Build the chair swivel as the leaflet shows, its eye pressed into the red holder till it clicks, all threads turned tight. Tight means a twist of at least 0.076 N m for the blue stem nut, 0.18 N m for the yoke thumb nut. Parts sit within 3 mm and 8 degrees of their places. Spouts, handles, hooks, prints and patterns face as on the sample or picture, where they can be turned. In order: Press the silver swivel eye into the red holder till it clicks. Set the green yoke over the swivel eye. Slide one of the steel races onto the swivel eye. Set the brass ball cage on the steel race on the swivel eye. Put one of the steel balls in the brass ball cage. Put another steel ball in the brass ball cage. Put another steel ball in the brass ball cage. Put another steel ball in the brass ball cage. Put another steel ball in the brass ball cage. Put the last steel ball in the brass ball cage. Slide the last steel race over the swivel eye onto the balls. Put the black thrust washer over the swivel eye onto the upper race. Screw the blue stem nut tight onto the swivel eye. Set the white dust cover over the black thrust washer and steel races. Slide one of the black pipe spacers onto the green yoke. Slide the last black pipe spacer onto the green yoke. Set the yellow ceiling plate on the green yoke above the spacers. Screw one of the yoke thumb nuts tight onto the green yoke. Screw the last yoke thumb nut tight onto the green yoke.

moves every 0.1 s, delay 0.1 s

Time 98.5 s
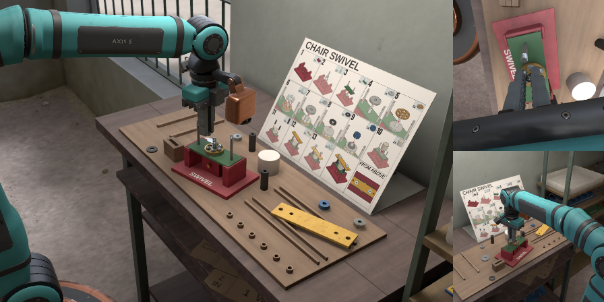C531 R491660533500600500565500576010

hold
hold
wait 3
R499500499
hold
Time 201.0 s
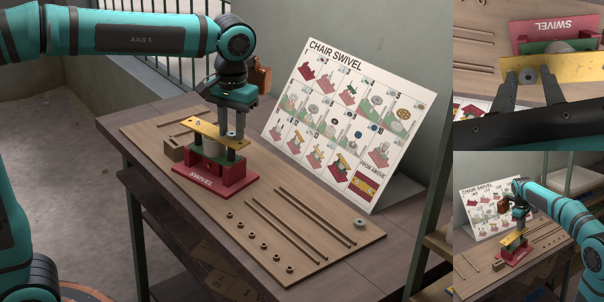C531 R506654520501600500411501546033

R500499500500434500500
R499499499500434500500
R499499500500433500500
R499499500499433500500
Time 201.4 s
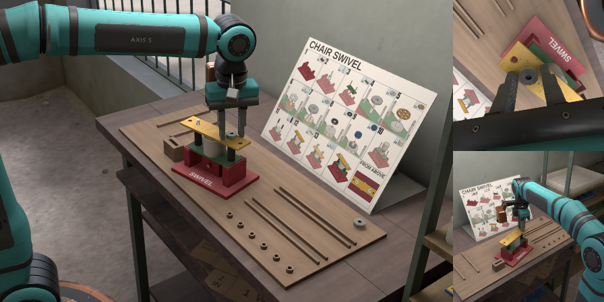C531 R506654520500600500406500466033

R499499500499433500500
R499498500499434500500
R499499499500434500500
R499499499500442500500
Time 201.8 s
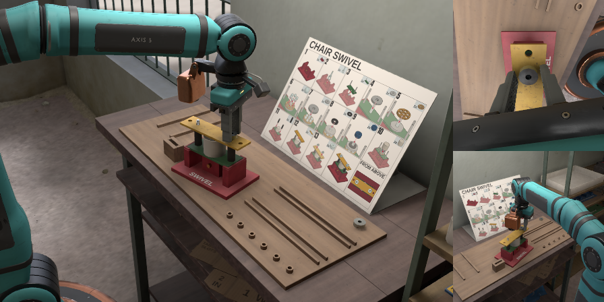C531 R506654520500600500470500404033

R499499499500463500500
hold
hold
R499499500500500500486
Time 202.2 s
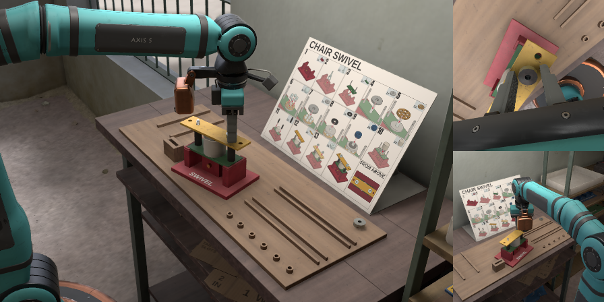C531 R506654520500600500503500400033

hold
hold
hold
R499499500500509500500
R499499500500529500490
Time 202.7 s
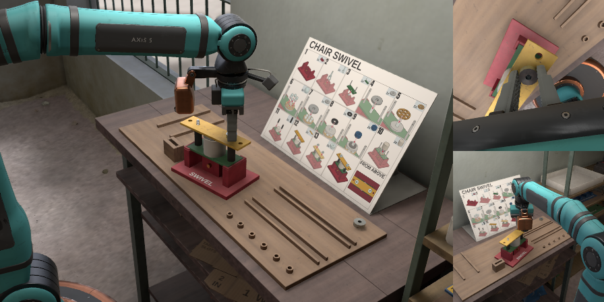C531 R506654520500600500502500400025

R499499500500550500500
R499499500500562500500
R499499500500566500500
R499499500500566500500
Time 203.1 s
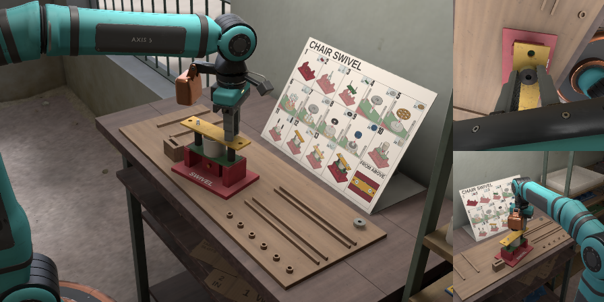C531 R506654520500600500455500411024

R499499500501567500500
R499499500501566500500
R499499500501566500500
R499499500501566500500
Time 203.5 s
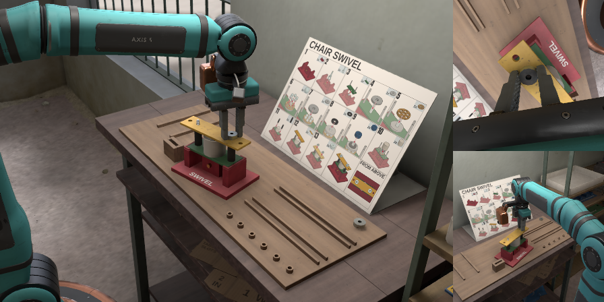C531 R506654520500600500404500473024

R499499500501567500500
R499499500501567500500
R499499500501567500500
R499499500501567500500
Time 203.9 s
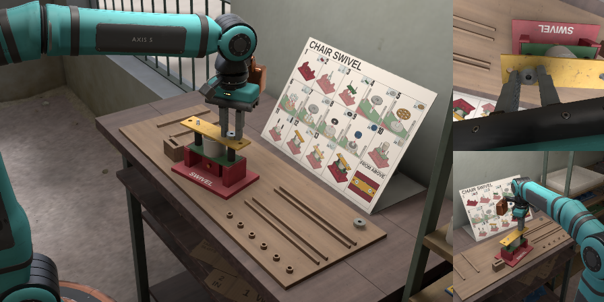C531 R506654520500600499420500560024

R499499500501561500500
R499499500501547499500
R499499500501533499500
R499499500501525499500
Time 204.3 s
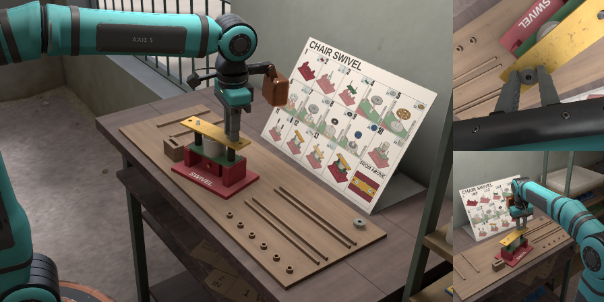C531 R506655520500600499472500596024

R499499500501522499500
R499499500501522499500
R499499500501527499500
R499499500501541499500
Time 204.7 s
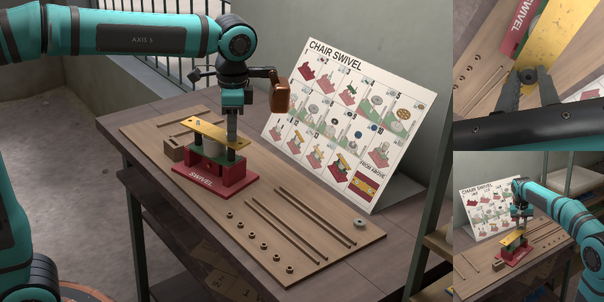C531 R506655520500600500502500600024

R499499500501555500500
R499499500501564500500
R499499500500566500500
R499499500500566499500
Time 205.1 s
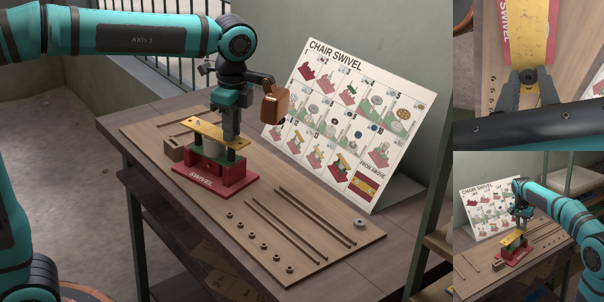C531 R506655520500600500558500581024

R499499500500566499500
R499499500500567499500
R499499500500567499500
R499499500500567499500
